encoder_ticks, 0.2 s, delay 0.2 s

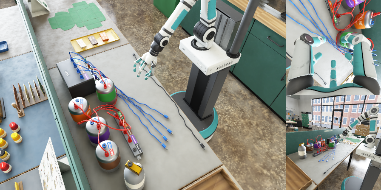R joints -2 3 137 -1 7 79, 542 21 269, 54 2 -84, 21 -97 11, 74, tips 0 -45 147, 43 -14 147, 26 37 147, -27 37 147, -43 -14 147. Torso joints 747. Base. Camera 1008 910 1285, -30 -56 -78, -88 47 0
2021,2078,3610,2038,2129,2949,74,0,-45,147,43,-14,147,26,37,147,-27,37,147,-43,-14,147,747,0,0,2048

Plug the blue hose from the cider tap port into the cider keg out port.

1872,2202,3527,2039,2261,3151,74,0,-45,147,43,-14,147,26,36,147,-27,37,147,-43,-14,147,747,0,0,2048
